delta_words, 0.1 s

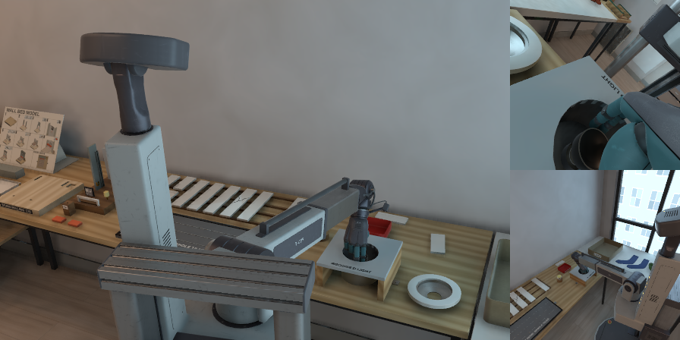R 294 1123 1630, 2 100 6, -27 7 -96, 56, tips 15 12 122, 24 83 123, 6 83 123, -9 31 78, -18 32 70. Base. Camera 1196, -3 43 90, 100 6 0

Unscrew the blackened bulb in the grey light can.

R left 1 tipaway 0 close 1t500502500i500501500m500498499r500500499l500500500 B500500500
